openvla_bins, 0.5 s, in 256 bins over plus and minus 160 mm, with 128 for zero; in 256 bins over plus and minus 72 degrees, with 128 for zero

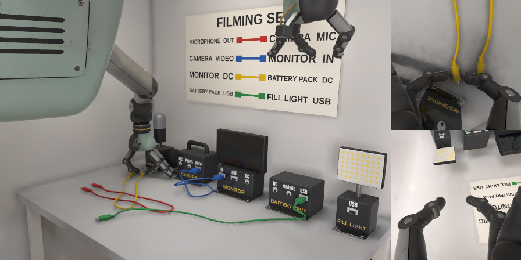R 244 -152 690, 45 61 65, -72 -18 67, 34, tips 0 -27 145, 23 100 132, 0 25 147, -23 103 129. L -179 150 1236, 0 98 20, -98 -4 17, 21, tips 0 21 128, 23 -102 129, 0 -18 130, -23 -99 133. Base. Camera 395, 0 -98 -20

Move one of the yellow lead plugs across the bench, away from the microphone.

128 128 128 128 128 128 70 128 128 128 128 128 128 128 128 128 128 128 128 128 131 128 128 127 128 15 128 122 128 128 128 128 128 135 128 128 127 127 128 128 128
